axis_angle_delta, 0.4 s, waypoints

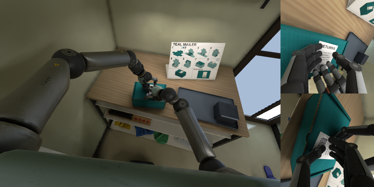R 610 -27 954, 57 32 -76, 66 37 65, 8, tips 0 -13 144, 23 12 146, 0 12 147, -23 12 146. L 669 -20 964, 13 -47 -87, 16 -86 49, 27, tips 0 23 145, 23 -22 146, 0 -22 147, -23 -22 147. Base. Head 6 54. Camera 126 6 1621, 58 6 -82, 10 -99 0

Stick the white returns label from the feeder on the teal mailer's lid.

right position: 0.0 -0.1 -1.3; rotation: -0.39 0.92 -0.09 0.6; gripper: 2.1; thumb: 0.0 -1.4 0.5; index: 0.0 0.0 0.0; middle: 0.0 0.0 0.0; ring: 0.0 0.0 0.0
left position: 0.1 0.2 0.1; rotation: 0.83 0.49 0.26 0.3; gripper: 3.1; thumb: 0.0 0.0 0.0; index: 0.0 -0.1 0.0; middle: 0.0 -0.4 0.0; ring: 0.0 0.0 0.0
base: 0.0 0.0 0.0
head: -0.2 -0.1
